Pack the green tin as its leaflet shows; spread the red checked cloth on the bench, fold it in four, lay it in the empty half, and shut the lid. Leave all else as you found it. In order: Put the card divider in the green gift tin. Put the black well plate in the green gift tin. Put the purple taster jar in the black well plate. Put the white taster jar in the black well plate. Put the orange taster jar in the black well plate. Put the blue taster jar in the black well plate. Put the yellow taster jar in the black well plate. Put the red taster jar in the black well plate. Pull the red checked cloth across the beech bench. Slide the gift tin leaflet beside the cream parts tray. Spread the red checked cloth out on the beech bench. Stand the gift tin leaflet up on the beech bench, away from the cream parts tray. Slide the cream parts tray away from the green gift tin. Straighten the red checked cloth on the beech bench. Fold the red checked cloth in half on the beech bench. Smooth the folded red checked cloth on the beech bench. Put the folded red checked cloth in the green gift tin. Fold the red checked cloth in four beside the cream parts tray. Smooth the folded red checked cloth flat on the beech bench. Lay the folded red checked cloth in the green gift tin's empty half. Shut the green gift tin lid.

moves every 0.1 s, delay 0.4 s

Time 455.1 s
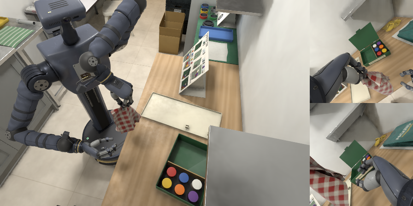C554 R448699338586509550550500414022t515529624i523566625m506565625r490541566l479539560e319708358 L467651359503600499406504534000t515463625i526454624m506453625r490457556l478459551e479583438

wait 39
R495508501t500497500i500503500m500503500
R490516503t500493500i500507500m500507500
R490517504500498500500
R493514504500496500500
R492514500499496501500
R492513501499494502500
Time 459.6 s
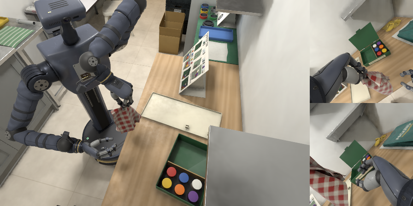C554 R447700339586509550550500414023t515528624i524566625m506566625r490541566l479539560e318707357 L467651359503600499406504534000t515463625i526454624m506453625r490457556l478459551e479583438

R496510509498489502500
R500507513497484502500
R502505513497482503500
R504504513498482504500
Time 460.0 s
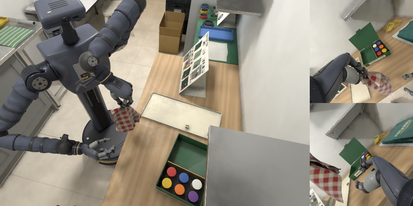C554 R444707340584510553554499416035t515522624i524572625m506572625r490541566l479539560e313686341 L467651359503600499406504534000t515463625i526454624m506453625r490457556l478459551e479583438

R505503513497482504500
R506502512497483504500
R504501510498486503500
R503501507498491502500
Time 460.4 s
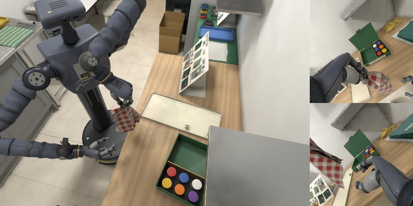C554 R442710345571514569570498428036t515522624i524572625m506572625r490541566l479539560e319675331 L467651359503600499406504534000t515463625i526454624m506453625r490457556l478459551e479583438

R501501503499496501500
hold
hold
hold
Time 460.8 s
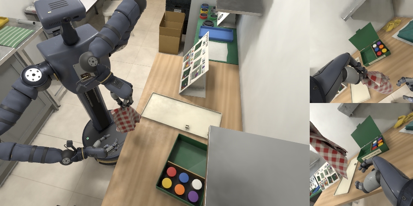C554 R444711350552519583585500447036t515522624i524572625m506572625r490541566l479539560e328668324 L467651359503600499406504534000t515463625i526454624m506453625r490457556l478459551e479583438

hold
hold
hold
hold
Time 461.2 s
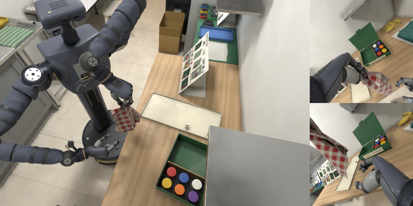C554 R444712351549521585587500450036t515522624i524572625m506572625r490541566l479539560e329668323 L467651359503600499406504534000t515463625i526454624m506453625r490457556l478459551e479583438

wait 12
R505498509
R510497517
R512495522
R512495522
R512493520
R511493519
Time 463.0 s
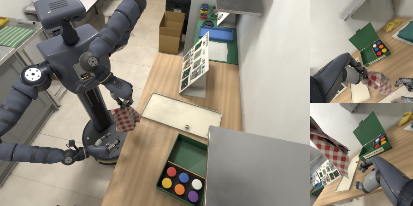C554 R445711353549520585587500450036t515522624i524572625m506572625r490541566l479539560e329668323 L467651359503600499406504534000t515463625i526454624m506453625r490457556l478459551e479583438

R510492517
R508493514
R504495508
R501498503
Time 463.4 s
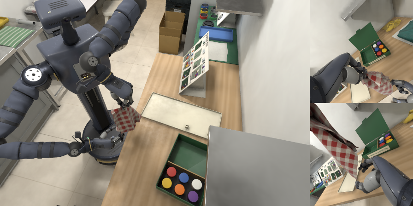C554 R450709362549521585587500450036t515522624i524572625m506572625r490541566l479539560e332671323 L467651359503600499406504534000t515463625i526454624m506453625r490457556l478459551e479583438

R500500500
hold
Rt500501500i500498500m500499500
Rt500504500i500495500m500495500
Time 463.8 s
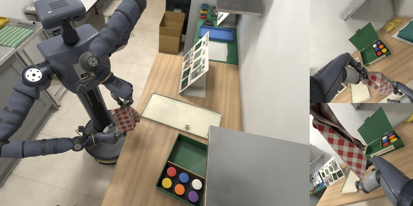C554 R453706367549521585587500450036t515522624i524572625m506572625r490541566l479539560e335673323 L467651359503600499406504534000t515463625i526454624m506453625r490457556l478459551e479583438

Ri500495500
Ri500495500m500495500
Rt500503500i500495500m500495500
Ri500495500m500495500
Rt500503500i500495500m500495500
Rt500503500i500495500m500495500
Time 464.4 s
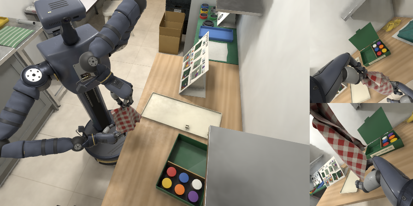C554 R453706367549521585586500450029t515525624i524568625m506569625r490541566l479539560e335674323 L467651359503600499406504534000t515463625i526454624m506453625r490457556l478459551e479583438

Rt500503500i500494500m500495500
Rt500503500i500494500m500495500
Rt500504500i500494500m500495500
Rt500504500i500494500m500495500
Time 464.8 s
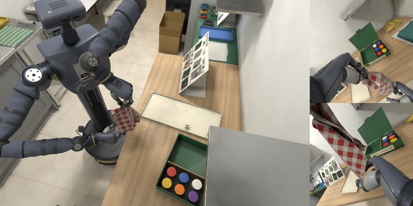C554 R453706367549521585586500450020t515527624i524562626m506563625r490541566l479539560e335674323 L467651359503600499406504534000t515463625i526454624m506453625r490457556l478459551e479583438

Rt500504500i500495499m500495500
Rt500504500i500497499m500496500
Rt500504501
Rt500504501i500496500m500495500
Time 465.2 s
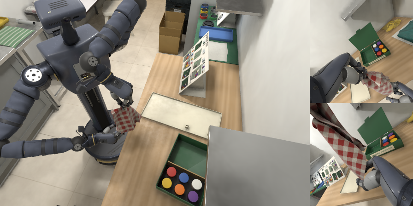C554 R453706367549521585586500450010t515531624i524555626m506556625r490541566l479539560e335674323 L467651359503600499406504534000t515463625i526454624m506453625r490457556l478459551e479583438

Rt500505500
Rt500507500
Rt500509499
Rt500511497i498497499m499494497r500500499
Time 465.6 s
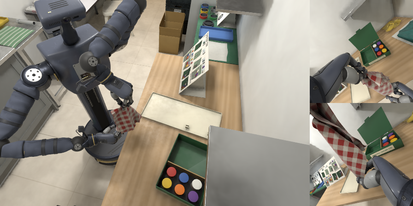C554 R453706367549521585586500450000t515536624i524551625m506551625r490541566l479539560e335674323 L467651359503600499406504534000t515463625i526454624m506453625r490457556l478459551e479583438

Rt501519493i497492497m498490495r500500497l500500497
Rt502526489i496488495m498486492
Rr500500497
Rr500500497l501500498
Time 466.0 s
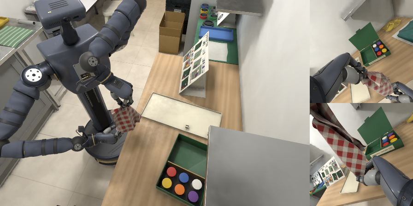C554 R453706367549521585586500450000t515537626i525549625m507550627r490541566l479539560e335674323 L467651359503600499406504534000t515463625i526454624m506453625r490457556l478459551e479583438

Rl501501498
Rr500500497l501501498
Rr500500497l500500498
Rl500500498
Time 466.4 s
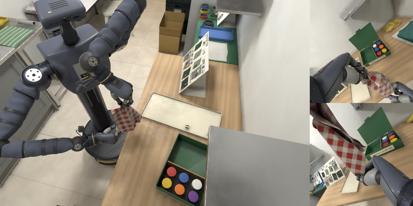C554 R453706367549521585586500450000t516540625i525548625m506548626r490540563l479540557e335674323 L467651359503600499406504534000t515463625i526454624m506453625r490457556l478459551e479583438

Rr500501497l500500498
Rl500501498
hold
Rr499501499l500501499
R500499500l500501499
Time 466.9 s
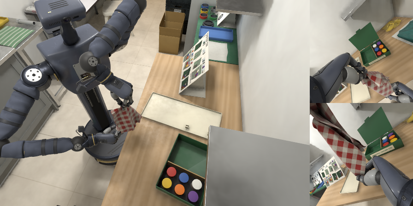C554 R453706367549521585586500450000t516540625i525548625m506548626r490540558l479540553e335674323 L467651359503600499406504534000t515463625i526454624m506453625r490457556l478459551e479583438

R501495495498502500500r500501499 L503502503499501501500
R502490489496505499500r500502499 L506505506498503501500
R504483482494509498500 L511510511496506502500
R506478476492512498500 L514513515494508504500
R507475473491513498500 L517515518493509505500
R507474472491514498500 L518516518493510505500
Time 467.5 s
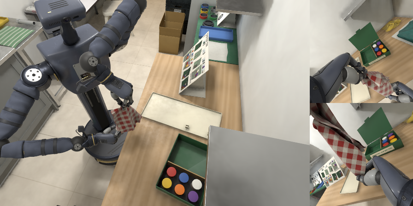C554 R453706366550521584586500449000t516540625i525548625m506548626r490542556l478542551e334673323 L467651360503600498406503535000t515463625i526454624m506453625r490457556l478459551e480583439

R507474471491514498500 L518517518493510504500
R507474471491514498500t502525489 L518518518493510504500
R507473472491514498500e501507502 L518518518493510505500
R507474472491515497500e504505500 L518517518493510505500e527523538
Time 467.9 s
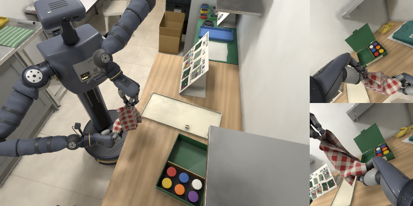C554 R456697356563528572577491437000t516539625i525548625m506548626r490543556l478542551e329674325 L473656365497599490410502544000t515463625i526454624m506453625r490457556l478459551e490585448

R508474473491514497500e506505499 L518516517493509504500
R507475474491513498500e509505498 L515514516493508504500
R505481478493511498500e508504498 L511511512495506503500
R504487485495508498500e507505499 L508508508497505502500
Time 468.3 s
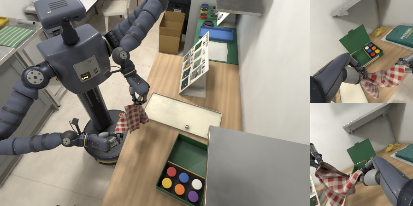C554 R459687343577535553562480424000t516539625i525548625m506548626r490543556l478542551e328677327 L480664372489598481418502557000t515463625i526454624m506453625r490457556l478459551e504593463

R502493492e504504500 L504504504
R500498497499502500500e501501500
hold
hold
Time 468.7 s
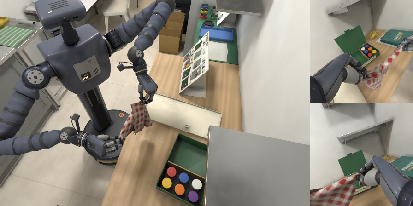C554 R462677331586538534546468417000t516539625i525548625m506548626r490543556l478542551e331678326 L486670378481594474425503566000t515463625i526454624m506453625r490457556l478459551e513603477

hold
hold
hold
L500500500
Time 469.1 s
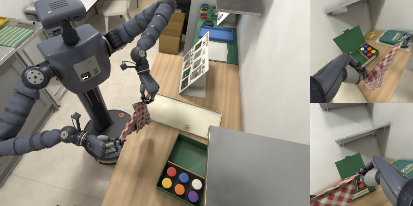C554 R463675329588538529543465416000t516539625i525548625m506548626r490543556l478542551e332679326 L487671379479594473427503568000t515463625i526454624m506453625r490457556l478459551e514605479

hold
hold
hold
hold
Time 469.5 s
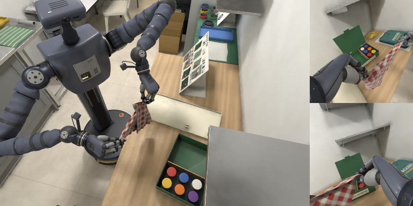C554 R463675329588538529543466416000t516539625i525548625m506548626r490543556l478542551e332679326 L487671379479594473427503568000t515463625i526454624m506453625r490457556l478459551e514605479

hold
hold
hold
hold
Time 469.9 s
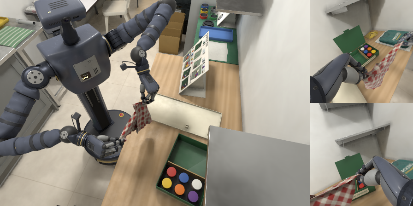C554 R463675329588538529543466416000t516539625i525548625m506548626r490543556l478542551e332679326 L487671379479594473427503568000t515463625i526454624m506453625r490457556l478459551e514605479

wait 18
Le503505501
Le509516501
Le515527500
Le516532498
Le515532498
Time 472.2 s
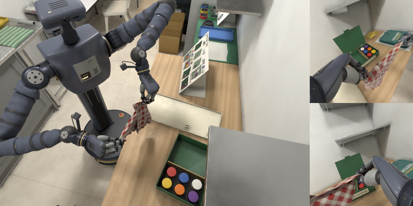C554 R463675329588538529543466416000t516539625i525548625m506548626r490543556l478542551e332679326 L487671379479594473427503568000t515463625i526454624m506453625r490457556l478459551e514605479

Le513532497
Le512533496
Le510531495
Le508530494
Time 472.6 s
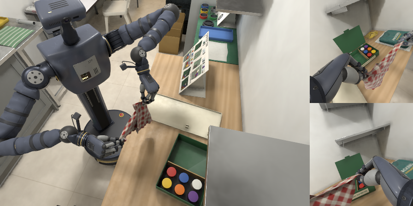C554 R463675329588538529543466416000t516539625i525548625m506548626r490543556l478542551e332679326 L487671379479594473427503568000t515463625i526454624m506453625r490457556l478459551e519615479

Le507530494
Le505530492
Le504530491
Le503532490
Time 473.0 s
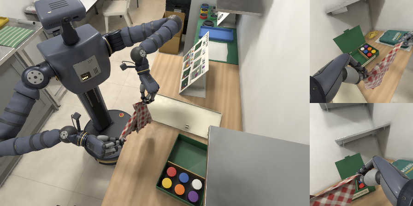C554 R463675329588539529543466416000t516539625i525548625m506548626r490543556l478542551e332679326 L487671379479594473427503568000t515463625i526454624m506453625r490457556l478459551e524628477

Le502532489
Le500532489
Le498534486
Le497536486
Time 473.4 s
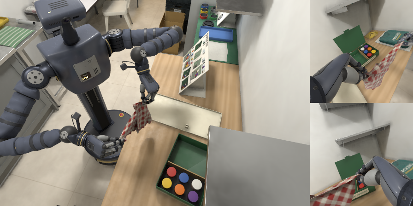C554 R463675329588538529543466416000t516539625i525548625m506548626r490543556l478542551e332679326 L487671379479594473427503568000t515463625i526454624m506453625r490457556l478459551e526641474

Le495534485
Le494531485
hold
hold
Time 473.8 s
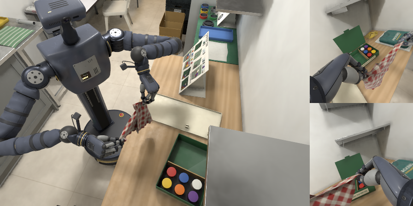C554 R463675329588538529543466416000t516539625i525548625m506548626r490543556l478542551e332679326 L487671379479594473427503568000t515463625i526454624m506453625r490457556l478459551e527655469

hold
hold
hold
R500493499500499502500 L499501498498500501500
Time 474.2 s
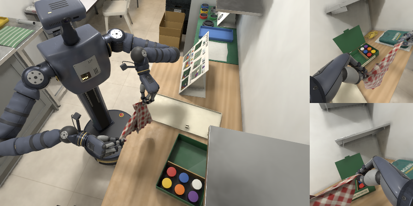C554 R463675329588538529543466416000t516539625i525548625m506548626r490543556l478542551e332679326 L487671379479594473427503568000t515463625i526454624m506453625r490457556l478459551e524667463

R500485500499497505500 L498501495497499503500
R501474500498494509500 L497502492496499504500
R502467500498493513500 L497503490494499506500
R502463499497492514500 L496505488493498507500
R502463501497492515500 L495505486492498507500
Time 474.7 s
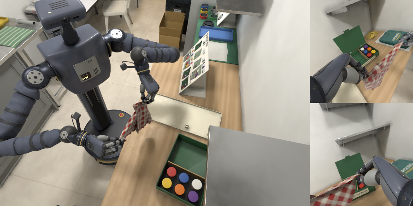C554 R463674329587539530544466417000t516539625i525548625m506548626r490543556l478542551e332678325 L487671379479594472427504568000t515463625i526454624m506453625r490457556l478459551e524667464

R501462501498492515500 L494505485492498508500
R501462501498491514500 L494505485492498508500
R502463501498491514500e522468495 L495506485492498508500
R503463502497491514500e526469496 L495506486492498508500
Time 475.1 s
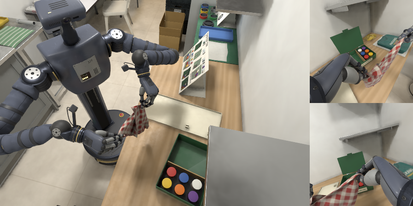C554 R464662329576554536556472422000t516540625i525548625m506548626r490543556l478542551e335660320 L486672374472589464425503566000t515463625i526454624m506453625r490457556l478459551e523671464

R503463502497491514500e531471497 L495505488492498507500
R502466502498492513500 L496504489494499506500
R501472501498494510500 L497503491495499505500
R500481500498496507500t501524490 L498504494497499503500
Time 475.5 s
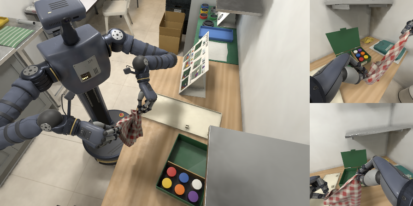C554 R463647329559569542570483431000t516540625i525549625m506548626r490543556l478542551e342646317 L483674367463581454423501563000t515463625i526454624m506453625r490457556l478459551e521678463

R500489499
R500495499500500501500 L499502500500500500500
R499498499
hold
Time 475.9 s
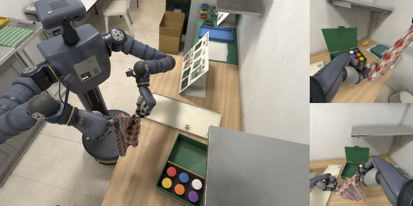C554 R464634330539580545580494440000t516540625i525549625m506548626r490543556l478542551e354635316 L481675362457572445421500562000t516462625i526454624m506453625r490457556l478459551e519683463

hold
Lt503470486m499513492
Lt501481492i496502498m500503496r500501502l500501501
Lt500502498i498487501m501486499r500502506l501501503
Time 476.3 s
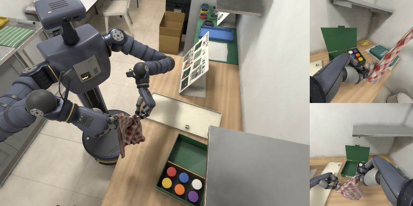C554 R464631330536582544581496441000t516540625i525549625m506547626r490543556l478542551e357633316 L481675361456570444421500561000t516462625i526453624m506453625r490457556l478459551e518684463

Lt499516500i499476501m501478500r500501506l501502507
Lt498520501i500479500m500481500r500501504
Li499485499m500486501r500500502
Lt500505500i499495499m500495500r500500502l500500502
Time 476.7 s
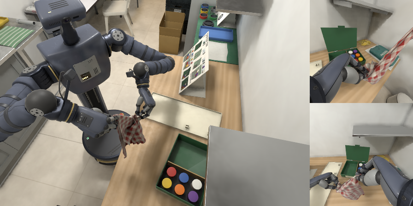C554 R464631330536582544581496441000t516540625i525549625m506547626r490543556l478542551e356633316 L481675361456570444421500561000t516462625i526453625m506452625r490457556l478459551e518684463

Lr500500502l500500502
Lr500500502
hold
Lr500501501
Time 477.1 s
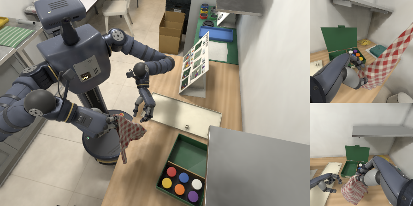C554 R464631330536582544581496441000t516540625i525549625m506547626r490543556l478542551e356633316 L481676361457571444421500561034t515478625i524428626m506429625r490459562l479461558e518684463

Lr500501501
L501500501
L505502506
L509505512499500500500
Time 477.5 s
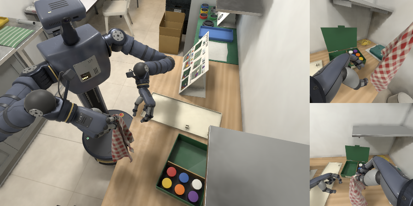C554 R464631330536582545581496441000t516540625i525549625m506547626r490543556l478542551e356633316 L481676361457571444421500561036t515479625i524427625m507428625r490459565l479461560e518684463

L513510516498500501500
L514516516497500503500
L511524510495499505500
L508530504492499506500
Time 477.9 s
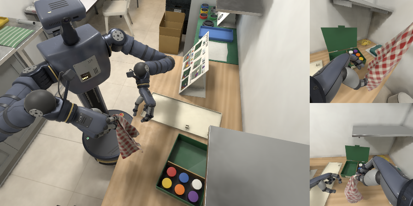C554 R464631330536582545581496441000t516540625i525549625m506547626r490543556l478542551e356633316 L481676362457571444421500561036t515479625i524427625m507428625r490460566l479461560e519684464

L506534498490499507500
L505536496490498507500
L503537496490498508500
L502535497490499508500
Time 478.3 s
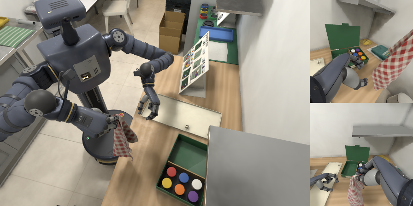C554 R464631330536582545581496441000t516540625i525549625m506547626r490543556l478542551e356633316 L487683368454567441421500561036t515479625i524427625m507428625r490460566l479461560e517687478

L502529497492499506500
L502520498494499504500
L501510499
hold
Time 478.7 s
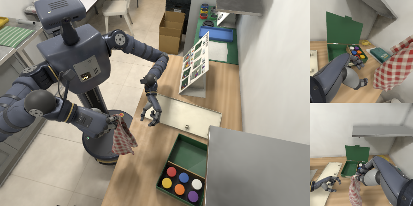C554 R464631330536582545581496441000t516540625i525549625m506547626r490543556l478542551e356633316 L488697366449552432420500560036t515479625i524427625m507428625r490460566l479461560e509697490

L500500500
hold
hold
hold
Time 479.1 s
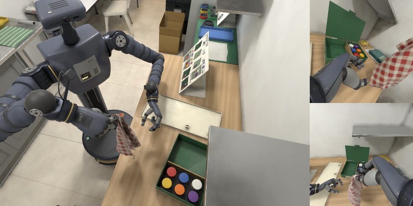C554 R464631330536582545581496441000t516540625i525549625m506547626r490543556l478542551e356633316 L489706365447542427419500559036t515479625i524427625m507428625r490460566l479461560e504703494

hold
hold
hold
hold
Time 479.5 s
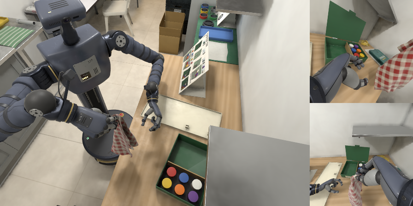C554 R464631330536582545581496441000t516540625i525549625m506547626r490543556l478542551e356633316 L489706365447542427419500559036t515479625i524427625m507428625r490460566l479461560e504703494

hold
hold
hold
hold
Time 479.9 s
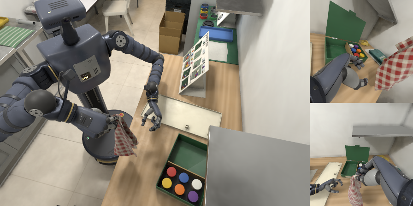C554 R464631330536582545581496441000t516540625i525549625m506547626r490543556l478542551e356633316 L489706365447542427419500559036t515479625i524427625m507428625r490460566l479461560e504703494

hold
hold
hold
hold
